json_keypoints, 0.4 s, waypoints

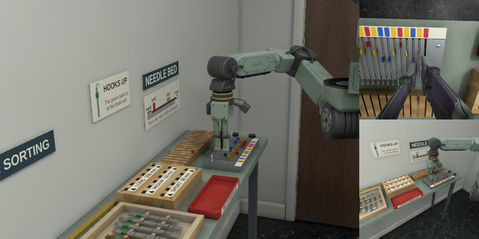R 581 7 66, 0 0 -100, -3 100 0, 8. Base. Camera 220 1232 523, 37 -89 -28, -93 -37 -3
{"arm": {"points": [580.7, 7.1, 186.0, 581.1, -6.5, 66.0, 580.3, 21.5, 66.1]}, "base": [0.0, 0.0, 0.000]}

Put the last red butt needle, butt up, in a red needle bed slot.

{"arm": {"points": [670.8, 8.3, 181.5, 671.4, -6.0, 61.5, 670.7, 23.0, 61.6]}, "base": [0.0, 0.1, 0.000]}
